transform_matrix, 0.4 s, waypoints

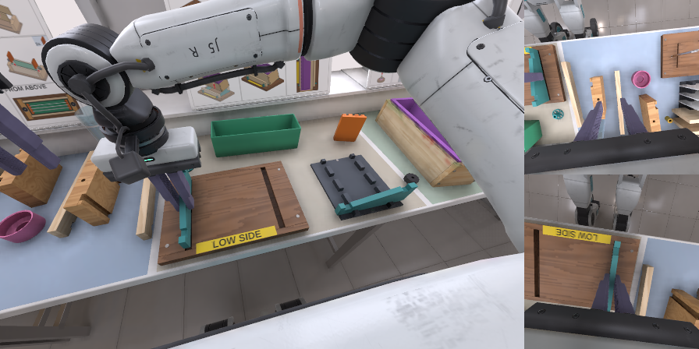R 376 96 49, 0 0 -100, -1 100 0, 11. L 455 330 143, 0 0 -100, -6 100 0, 42. Base. Head -13 50. Camera 145 -17 379, 63 -14 -77, -22 -97 0
right matrix: -1.000 -0.007 0.000 0.376 -0.007 1.000 0.002 0.096 0.000 0.002 -1.000 0.049; gripper: 0.011
left matrix: -0.998 -0.057 0.003 0.455 -0.057 0.998 0.002 0.330 -0.003 0.002 -1.000 0.143; gripper: 0.042
base: 0.000 0.000 0.000
head: -0.227 0.873

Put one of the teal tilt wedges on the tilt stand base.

right matrix: -1.000 -0.007 0.001 0.376 -0.007 1.000 0.002 0.095 -0.001 0.002 -1.000 0.042; gripper: 0.000
head: -0.224 0.872
